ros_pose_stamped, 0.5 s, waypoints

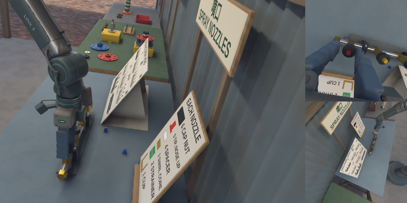R 574 -416 918, 1 1 -100, 26 97 1, 44. Base. Camera 580 -1077 1460, 29 83 -48, 96 -24 16
pose: {position: {x: 0.5737, y: -0.4157, z: 0.9185}, orientation: {x: 0.130, y: 0.992, z: 0.005, w: 0.004}}
gripper: {position: 0.0438}
base: {forward: 0.0000, left: 0.0000, turn_left: 0.000}

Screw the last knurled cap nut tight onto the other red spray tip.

pose: {position: {x: 0.5557, y: -0.4215, z: 0.9185}, orientation: {x: -0.409, y: 0.912, z: 0.004, w: -0.002}}
base: {forward: -0.0002, left: 0.0000, turn_left: 0.000}
